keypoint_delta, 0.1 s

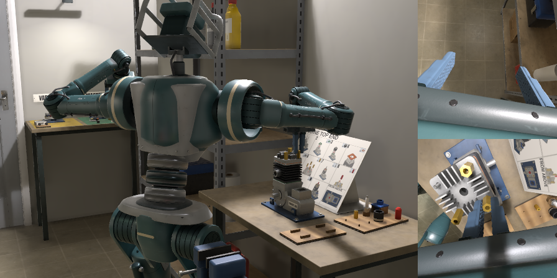R 337 377 1772, 0 100 0, 98 0 20, 12. L -377 190 2025, -17 74 65, 97 0 25, 95. Base. Camera 612, 0 18 98, 100 1 0

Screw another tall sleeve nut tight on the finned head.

R499500500505500516495500486 L500500500 B500500500
